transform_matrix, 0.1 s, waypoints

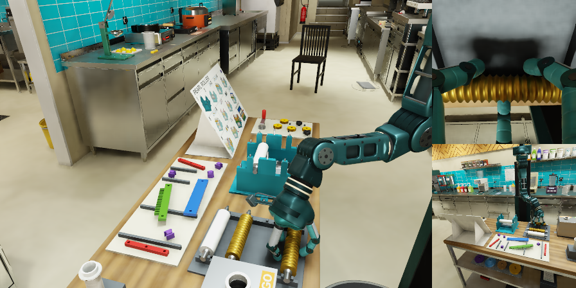R 404 176 33, 0 0 -100, -67 -74 0, 54, tips 0 -35 153, 31 18 153, -31 18 153. Base. Camera 498 731 603, 11 -88 -47, -99 -11 -3
matrix: 0.744 -0.668 0.004 0.404 -0.668 -0.744 -0.003 0.176 0.005 -0.001 -1.000 0.033; gripper: 0.054; thumb: 0.000 -0.035 0.153; index: 0.031 0.018 0.153; middle: -0.031 0.018 0.153
base: 0.000 0.000 0.000

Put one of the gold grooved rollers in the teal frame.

matrix: 0.738 -0.674 0.001 0.404 -0.674 -0.738 0.002 0.176 -0.001 -0.002 -1.000 0.035; gripper: 0.043; thumb: 0.000 -0.029 0.151; index: 0.023 0.013 0.150; middle: -0.023 0.013 0.150
base: -0.001 0.000 0.000
